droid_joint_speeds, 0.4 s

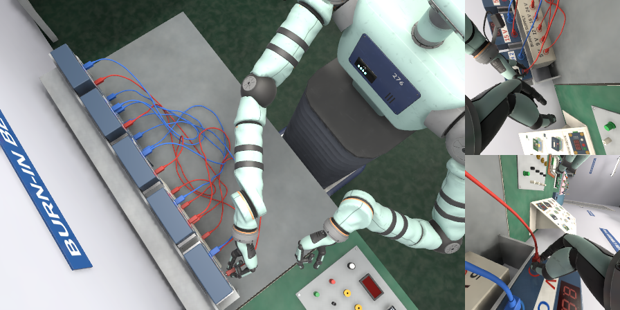R joints 73 2 -51 50 54 -38 -43, 636 164 163, 78 5 -63, -6 100 0, 0, tips 19 32 103, 13 49 105, 5 38 53. L joints 17 39 -25 131 24 -100 20, 462 270 152, 45 65 -61, -82 57 0, 13, tips 13 -21 105, 13 -58 105, 5 -37 63. Torso joints 279. Base. Camera 606 111 1094, -16 -20 -97, -82 58 1

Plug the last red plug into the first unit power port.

[0.02, -0.01, 0.00, -0.06, 0.05, 0.03, -0.07, 1.00, -0.003, -0.002, 0.001, 0.001, -0.002, -0.001, 0.000, 0.000, 0.000, 0.00, 0.00, 0.00, 0.00, 0.00, 0.00, 0.00, 0.84, 0.000, 0.000, 0.000, 0.000, 0.000, 0.000, 0.000, 0.000, 0.000, 0.000, 0.000, 0.000, 0.000]
